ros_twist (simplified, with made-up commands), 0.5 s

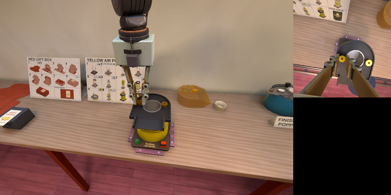R 619 451 203, 0 0 -100, 3 -100 0, 23. Base. Camera 202 349 545, 77 13 -62, 14 -99 -3

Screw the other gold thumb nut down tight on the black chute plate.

twist: {linear: {x: 0.000, y: 0.000, z: 0.000}, angular: {x: 0.00, y: 0.00, z: -1.53}}
gripper: {position: 0.000}
cmd_vel: {linear: {x: 0.000, y: 0.000}, angular: {z: 0.000}}
